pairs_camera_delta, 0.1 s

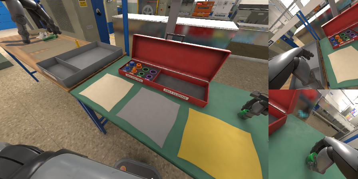R 535 110 427, 0 70 71, 73 -49 48, 28, tips 17 24 123, 25 68 124, 6 70 125, -13 40 59. L -341 -206 333, 0 70 72, -25 69 -68, 96, tips 17 13 122, 29 -106 123, 6 -107 125, -18 -107 121. Base. Head 14 46. Camera 417, 0 -70 -72

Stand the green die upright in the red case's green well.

R: position x=+1 y=-17 z=-17 rotation rx=+0.1 ry=+0.0 rz=+0.0 grip=-15 thumb thumb_x=+2 thumb_y=+17 thumb_z=-4 index index_x=-1 index_y=-7 index_z=-2 middle middle_x=+0 middle_y=-9 middle_z=-3 ring ring_x=+0 ring_y=+1 ring_z=-2 | L: position x=+0 y=+0 z=+0 | base forward=+0 left=+0 turn_left=+0.0
